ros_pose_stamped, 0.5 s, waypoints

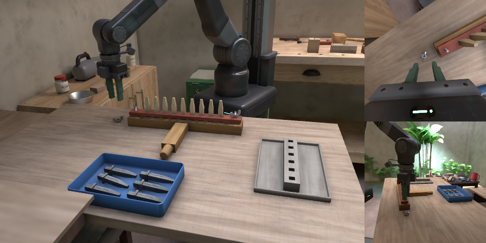R 534 -180 103, 0 0 -100, -4 100 0, 36. Base. Camera 1161 692 469, -68 -61 -41, -65 76 -4
pose: {position: {x: 0.5344, y: -0.1796, z: 0.1027}, orientation: {x: 0.018, y: -1.000, z: -0.001, w: 0.002}}
gripper: {position: 0.0357}
base: {forward: 0.0000, left: 0.0000, turn_left: 0.000}

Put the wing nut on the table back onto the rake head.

pose: {position: {x: 0.5371, y: -0.1833, z: 0.0145}, orientation: {x: 0.025, y: -1.000, z: 0.000, w: -0.002}}
base: {forward: 0.0001, left: 0.0000, turn_left: 0.000}
